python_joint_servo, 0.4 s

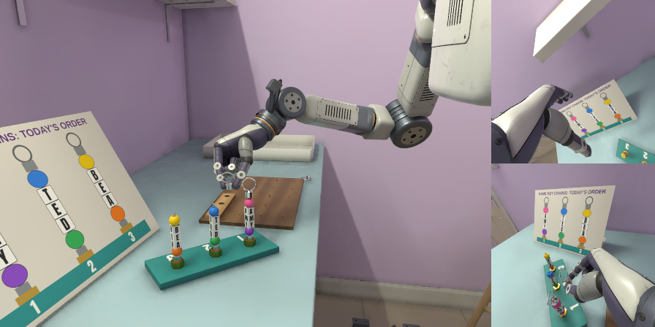R joints 1 36 -18 118 51 -52 37, 465 -124 134, -5 66 -75, 100 7 0, 3, tips 15 33 124, 16 57 126, 6 44 65, -10 42 58, -22 41 52. L joints 101 10 -71 77 62 -97 61, 625 -19 495, 0 0 -100, -100 0 0, 96, tips 15 12 123, 21 -106 124, 4 -106 125, -13 -107 122, -28 -104 102. Torso joints 791. Camera 281 565 364, 21 -94 -26, -98 -21 -2
right.servo_j([0.014, 0.626, -0.306, 2.055, 0.887, -0.914, 0.646])
right.gripper.move(0.003)
right.move_thumb(0.015, 0.033, 0.124)
right.move_index(0.016, 0.057, 0.126)
right.move_middle(0.006, 0.044, 0.065)
right.move_ring(-0.010, 0.042, 0.058)
right.move_little(-0.022, 0.041, 0.052)
left.servo_j([1.771, 0.174, -1.240, 1.337, 1.083, -1.689, 1.059])
left.gripper.move(0.096)
left.move_thumb(0.015, 0.012, 0.123)
left.move_index(0.021, -0.106, 0.124)
left.move_middle(0.004, -0.106, 0.125)
left.move_ring(-0.013, -0.107, 0.122)
left.move_little(-0.028, -0.104, 0.102)
torso.move(0.791)

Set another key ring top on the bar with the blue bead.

right.servo_j([0.215, 0.604, -0.403, 1.799, 1.351, -0.937, 0.271])
right.gripper.move(0.001)
right.move_thumb(0.016, 0.041, 0.122)
right.move_index(0.017, 0.049, 0.124)
right.move_ring(-0.010, 0.043, 0.057)
